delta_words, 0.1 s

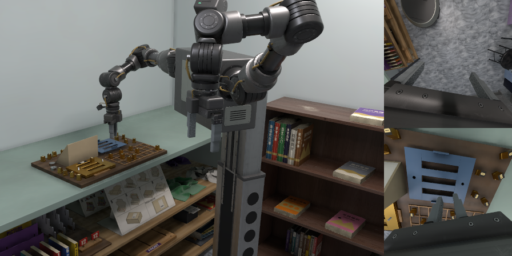R -377 672 1983, 0 100 1, 27 -2 96, 25. L 40 342 995, 0 100 0, 47 0 -88, 110. Base. Camera 762, 1 30 95, 100 -4 0

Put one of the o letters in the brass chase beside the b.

R left 1 down 1 away 68 tipnear 1 cw 21 L right 0 tipaway 0 B500500500
